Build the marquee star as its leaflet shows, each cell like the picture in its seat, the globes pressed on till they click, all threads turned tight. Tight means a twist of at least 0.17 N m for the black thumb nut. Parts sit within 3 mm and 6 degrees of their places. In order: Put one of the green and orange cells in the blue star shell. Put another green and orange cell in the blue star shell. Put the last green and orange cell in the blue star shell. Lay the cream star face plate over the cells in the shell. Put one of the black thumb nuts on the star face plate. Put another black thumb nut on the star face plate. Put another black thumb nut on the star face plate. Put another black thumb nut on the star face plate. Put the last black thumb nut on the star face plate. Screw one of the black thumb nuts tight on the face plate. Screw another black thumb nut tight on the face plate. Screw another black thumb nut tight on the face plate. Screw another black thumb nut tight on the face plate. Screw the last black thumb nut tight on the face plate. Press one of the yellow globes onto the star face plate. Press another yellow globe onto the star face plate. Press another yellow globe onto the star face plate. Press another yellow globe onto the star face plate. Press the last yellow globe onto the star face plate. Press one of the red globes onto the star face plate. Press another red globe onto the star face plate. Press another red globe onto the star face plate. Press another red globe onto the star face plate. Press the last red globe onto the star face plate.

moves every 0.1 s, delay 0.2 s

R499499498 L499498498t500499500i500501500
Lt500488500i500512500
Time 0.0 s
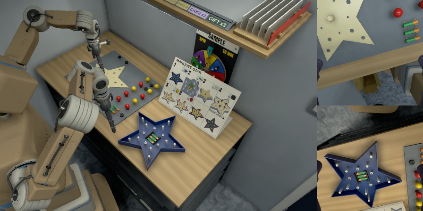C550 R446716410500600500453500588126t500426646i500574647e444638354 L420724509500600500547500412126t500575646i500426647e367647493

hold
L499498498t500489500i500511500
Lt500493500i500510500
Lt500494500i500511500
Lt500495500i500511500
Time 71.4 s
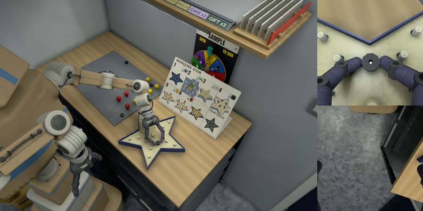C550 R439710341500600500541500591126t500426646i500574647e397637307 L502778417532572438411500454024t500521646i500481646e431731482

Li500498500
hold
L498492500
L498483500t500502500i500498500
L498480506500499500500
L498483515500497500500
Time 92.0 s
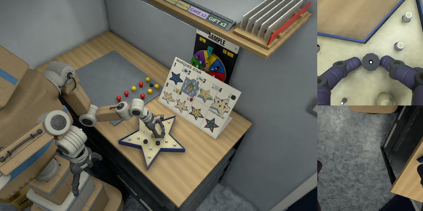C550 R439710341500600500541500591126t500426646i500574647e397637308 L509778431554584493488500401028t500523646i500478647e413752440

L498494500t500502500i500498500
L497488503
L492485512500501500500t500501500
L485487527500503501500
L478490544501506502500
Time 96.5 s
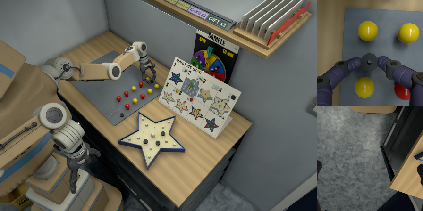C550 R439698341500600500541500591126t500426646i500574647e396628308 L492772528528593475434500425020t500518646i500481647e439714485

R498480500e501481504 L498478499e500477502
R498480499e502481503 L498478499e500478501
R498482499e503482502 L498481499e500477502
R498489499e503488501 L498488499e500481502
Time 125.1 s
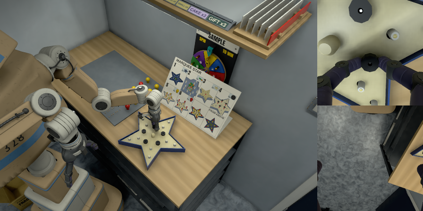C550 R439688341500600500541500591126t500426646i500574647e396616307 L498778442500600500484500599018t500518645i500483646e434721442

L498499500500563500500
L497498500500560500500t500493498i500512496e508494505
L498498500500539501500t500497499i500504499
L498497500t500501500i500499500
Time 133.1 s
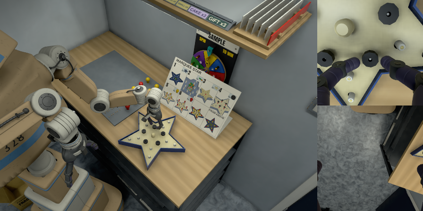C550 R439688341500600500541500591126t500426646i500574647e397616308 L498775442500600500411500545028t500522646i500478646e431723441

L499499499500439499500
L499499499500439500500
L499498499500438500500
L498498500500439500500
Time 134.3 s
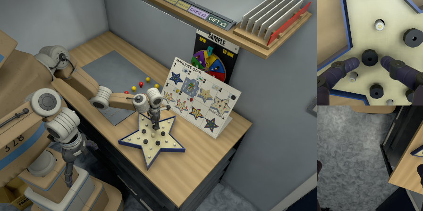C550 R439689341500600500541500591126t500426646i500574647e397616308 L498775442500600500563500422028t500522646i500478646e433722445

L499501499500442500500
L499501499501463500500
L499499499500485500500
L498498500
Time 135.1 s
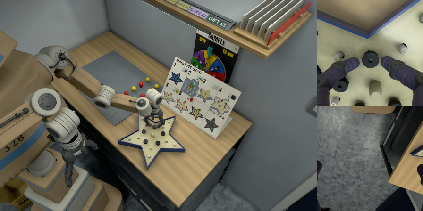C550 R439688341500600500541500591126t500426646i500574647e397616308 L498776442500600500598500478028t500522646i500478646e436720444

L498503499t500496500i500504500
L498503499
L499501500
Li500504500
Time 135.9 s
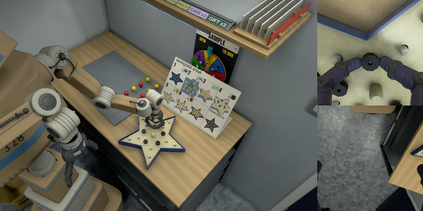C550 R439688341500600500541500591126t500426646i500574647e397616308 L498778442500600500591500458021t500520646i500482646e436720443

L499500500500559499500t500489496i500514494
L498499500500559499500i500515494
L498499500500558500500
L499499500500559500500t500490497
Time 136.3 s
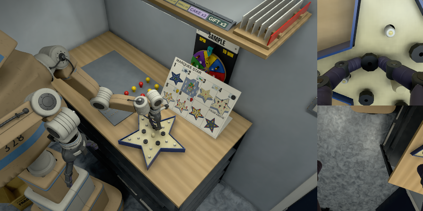C550 R439688341500600500541500591126t500426646i500574647e397616308 L498778442500600500540500408018t500517645i500483646e432723443

L499499500500558500500
L498499500500559499500
L498499500500559500500
L499499499500559500500
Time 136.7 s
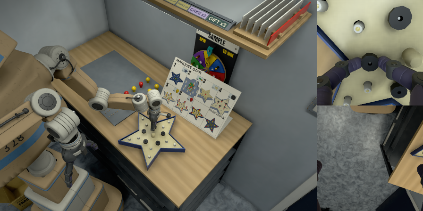C550 R439688341500600500541500591126t500426646i500574647e397616308 L498778442500600500460500408018t500517646i500483646e430724443

L499500499500558500500
L499499500500560500500
L498499500500560500500
L499500499500558500500
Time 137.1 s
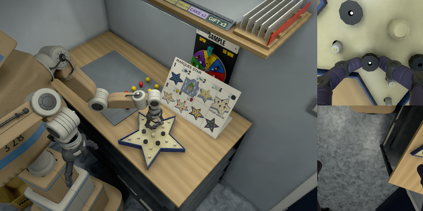C550 R439688341500600500541500591126t500426646i500574647e397616308 L498778442500600500402500479018t500517646i500483646e430724443

L499499499500555499500
L499499499500535499500
L499500499500514500500
hold
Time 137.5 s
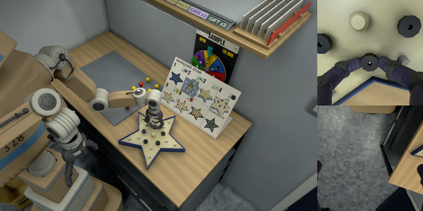C550 R439688341500600500541500591126t500426646i500574647e397616308 L498778442500600500408500540018t500517646i500482646e430724442

hold
hold
hold
L498500499500520499500t500487495i500520492
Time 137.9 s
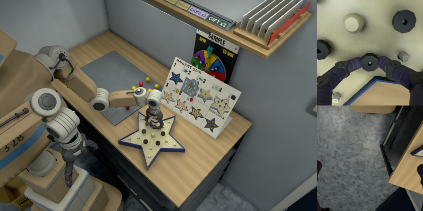C550 R439688341500600500541500591126t500426646i500574647e397616308 L498778442500600500409500541018t500517646i500483646e431723442

L498500499500542499500t500476488i500535481
L499500499500553500500t500467480i500546468
L499501499500553500500t500467480i500546467
L498500499500553500500i500546468
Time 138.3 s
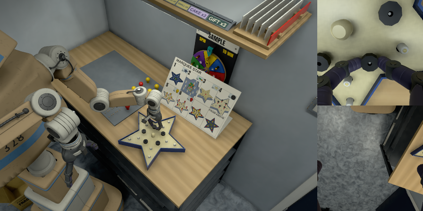C550 R439689341500600500541500591126t500426646i500574647e397616308 L498778442500600500437500578017t500516645i500483645e431723442

L498500499500553500500
L498500499500555500500e514491506
L498500499500553501500
L498500499500546501500
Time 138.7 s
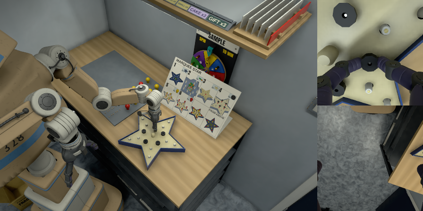C550 R439688341500600500541500591126t500426646i500574647e397616308 L498778442501600500516499599016t500516645i500483645e435721443

L498500499500538501500
L498500499500525500500
L498500499500514500500e501500502
hold
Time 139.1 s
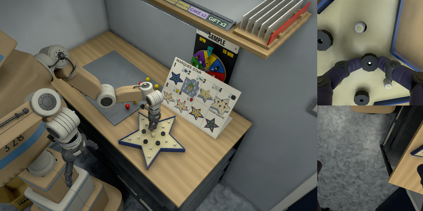C550 R439688341500600500541500591126t500426646i500574647e397616308 L498778442500600500556500583017t500516645i500483645e439718445

hold
L498500499500501500500
hold
Lt500474487i500537479
Lt500491496i500514495
L498499499t500501500i500499500
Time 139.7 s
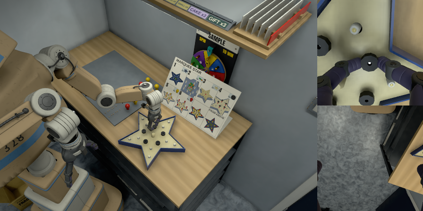C550 R439688341500600500541500591126t500426646i500574647e397616308 L498778442501600500561500579018t500517645i500483645e438719444

Lt500503500i500497500
L498498500
hold
hold
hold
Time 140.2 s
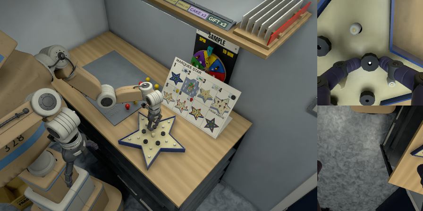C550 R439689341500600500541500591126t500426646i500574647e397616308 L498778442500600500561500579023t500519645i500480645e438719444

L498494499500494500500
L498490499500487500500i500500501
L500488498500473500500
L501489497500459500500
L502490496500449500500t500501500i500499500
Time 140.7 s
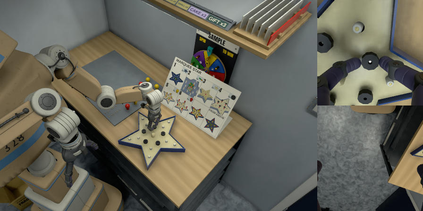C550 R439688341500600500541500591126t500426646i500574647e396616308 L498777442500600500551500586024t500520645i500480646e438719441

L503492495500445500500t500502501
L503494495500443500500i500498500
L504495495500441499500t500502501
L503495495500442499500
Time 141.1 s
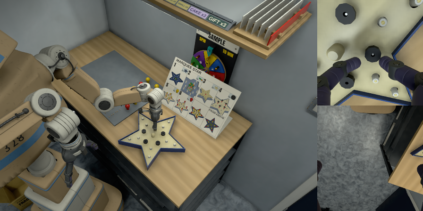C550 R439688341500600500541500591126t500426646i500574647e396616308 L499774440500600500481500598025t500521645i500479646e436720439

L503495495500441500500
L503496495500442500500
L504497495500442500500
L503498496500443499500
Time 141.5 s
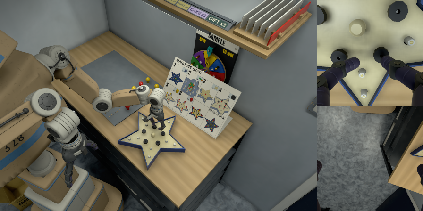C550 R439688341500600500541500591126t500426646i500574647e396616308 L501772438500600500415500552028t500522646i500478646e435721440

L503498496500441499500
L503498496500442500500
L504498495500442500500
L504498495500442500500
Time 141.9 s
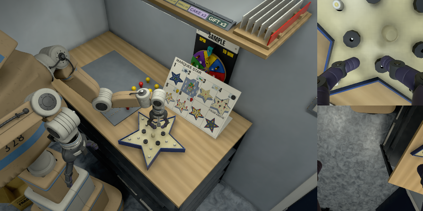C550 R439688341500600500541500591126t500426646i500574647e396616308 L504772436500600500407500464028t500522646i500478646e436720440

L503498495500443499500
L503499495500442500500
L503499495500442500500
L504499495501442500500
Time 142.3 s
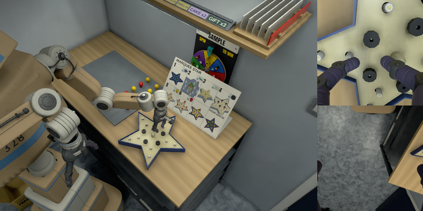C550 R439689341500600500541500591126t500426646i500574647e396616308 L505772435500600500454500411028t500522646i500478646e438719440

L503500495501442500500
L504500494500441500500
L504501494500443499500
L504502495501446500500e512487487
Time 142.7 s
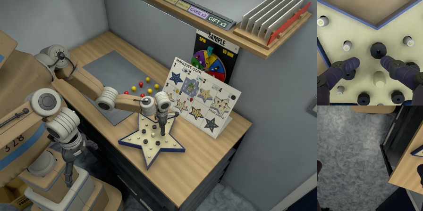C550 R439688341500600500541500591126t500426646i500574647e396616308 L508773432500600500543500410028t500522646i500478646e443715437

L503503495501451500500e511487487
L501503496500463500500e510488487
L499502498500475499500
L498500499500487500500
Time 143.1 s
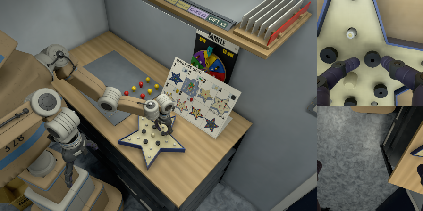C550 R439689341500600500541500591126t500426646i500574647e396616308 L510775431500600500591500458028t500522646i500478646e446711432

hold
hold
hold
hold
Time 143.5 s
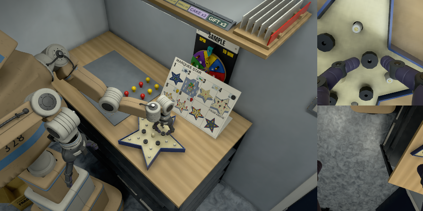C550 R439688341500600500541500591126t500426646i500574647e396616308 L510776430500600500595500468028t500522646i500478646e447710431

hold
L498500500
L497503499t500495500i500504500
L497503499
Lt500495500
L498499500t500499500i500504500
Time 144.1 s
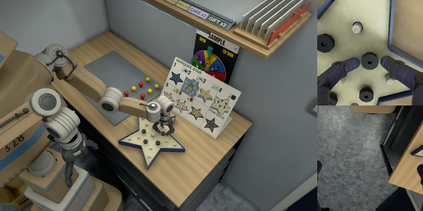C550 R439688341500600500541500591126t500426646i500574647e396616308 L510777430500600500595500468022t500519646i500480646e447710430

L498499500500504499500t500498499i500502499
L498499500500525499500t500494497i500508497
L498499500501547500500t500489496i500514495
L498499500501560500500t500489496i500516494
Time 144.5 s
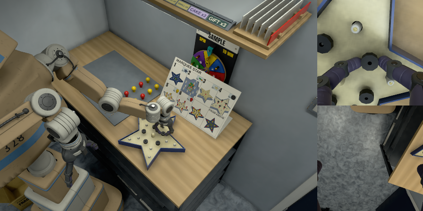C550 R439688341500600500541500591126t500426646i500574647e396616308 L510777430500600500593500463021t500518646i500481646e446711431

L498499500500562500500i500515495
L498499501499563500500
L498499501500564500500
L498499500500564500500
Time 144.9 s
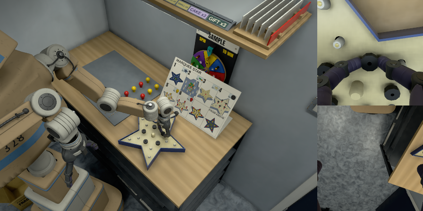C550 R439688341500600500541500591126t500426646i500574647e396616308 L510778430500600500537501407018t500517645i500482646e443714435

L499499500499562500500
L499499500499562500500
L499499500500563500500
L499499500500563500500
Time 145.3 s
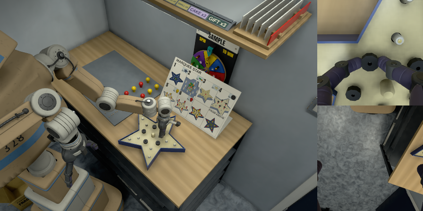C550 R439688341500600500541500591126t500426646i500574647e397616308 L510778430500600500450500413018t500517646i500483646e442716437

L499499500499563500500
L499499500499562500500
L499499500500563500500
L499499500500563500500e512489509
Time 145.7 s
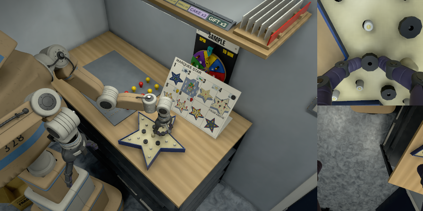C550 R439689341500600500541500591126t500426646i500574647e397616308 L510778430500600500401500484018t500517646i500483646e442715440

L499499500499563500500
L499499499499562500500
L498499499500562500500
L498499499500564501500
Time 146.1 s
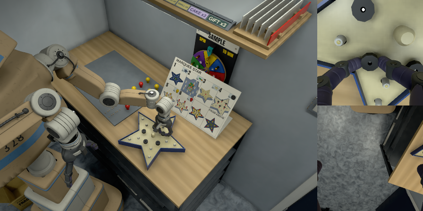C550 R439689341500600500541500591126t500426646i500574647e397616308 L510778430501600500433500574018t500517645i500483646e446712443

L498499499500564501500
L498499500500562501500
L498499500500563500500
L498499500500563500500
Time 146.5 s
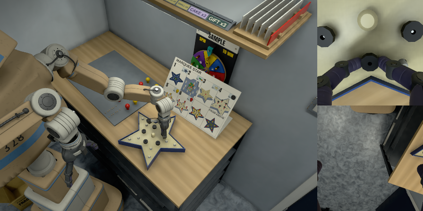C550 R439689341500600500541500591126t500426646i500574647e397616308 L510778430501600501506499600018t500517645i500483646e452705447

L498498500500557501500t500492497i500511496
L498498500500537501500t500497499i500504499
L498497500t500501500i500499500
L498495500500498500500t500503500i500497500
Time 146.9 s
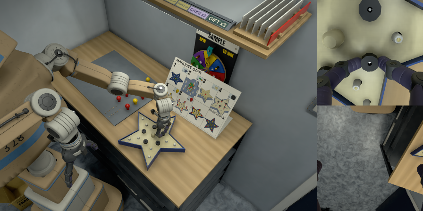C550 R439689341500600500541500591126t500426646i500574647e397616308 L510778430500600500578500563018t500517645i500482646e456700449

L498493500500487500500t500503500
L498490499500468499500
L497489499500450499500e494510496
L497492499500440500500t500501500e492513493
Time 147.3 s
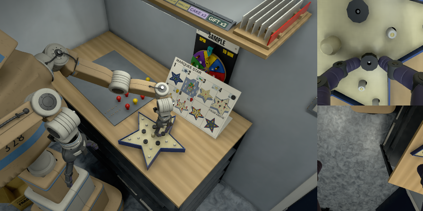C550 R439688341500600500541500591126t500426646i500574647e397616307 L510777431500600500574500567025t500520646i500479646e456700449

L497496499500439500500t500501500
L498498499500437500500t500502500i500499500
L498498499500438500500i500499501
L497498500500438500500
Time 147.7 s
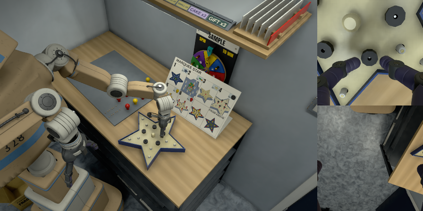C550 R439688341500600500541500591126t500426646i500574647e396616307 L510775430500600500500500600026t500521646i500479646e452706446

L497497499500439499500
L498498499500439499500
L498498499500439500500
L498498500501438500500
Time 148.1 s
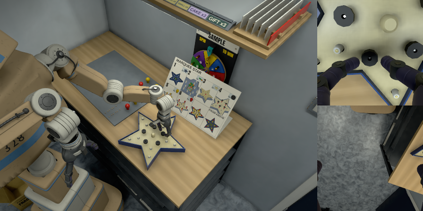C550 R439688341500600500541500591126t500426646i500574647e396616308 L510775430500600500423500564028t500523646i500478647e446712442

L498498500501438499500
L498498500501437499500
L498498499500438499500
L499498499500440500500
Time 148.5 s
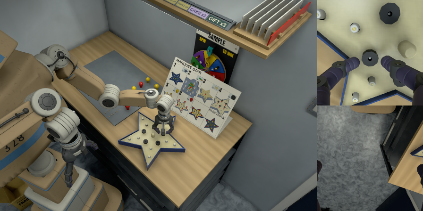C550 R439688341500600500541500591126t500426646i500574647e396616308 L510775430500600500402500481028t500523646i500478647e442715439

L499498500500439500500
L499498500501438500500
L498498500501439500500
L498498500501439499500
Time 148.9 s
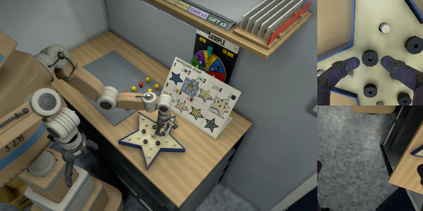C550 R439688341500600500541500591126t500426646i500574647e396616308 L510775430500600499452499412028t500523646i500478647e442716438

L498498499500438499500
L498498499500438500500
L498498499500440500500
L499500500501439500500
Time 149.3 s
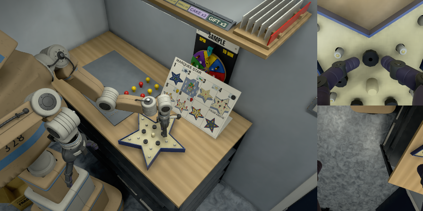C550 R439688341500600500541500591126t500426646i500574647e396616308 L510775430500600499547499411028t500523646i500478647e443715436

L498502500501442500500e508491491
L498500499501463500500
hold
L498498500500498500500
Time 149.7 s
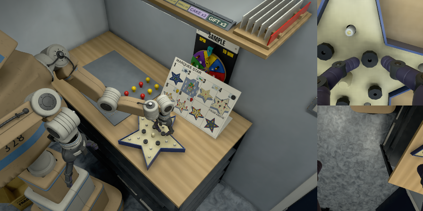C550 R439688341500600500541500591126t500426646i500574647e396616308 L510776430500600500594500466028t500523646i500478647e445712433

hold
hold
L499500500
L498503500t500496501i500506500
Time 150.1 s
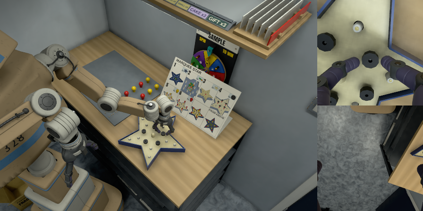C550 R439688341500600500541500591126t500426646i500574647e396616308 L510776430500600500595500468028t500523646i500478647e445712433

L498503499
Lt500496500
L498499500t500499499i500502499
L498500500500504500500t500495498i500508497
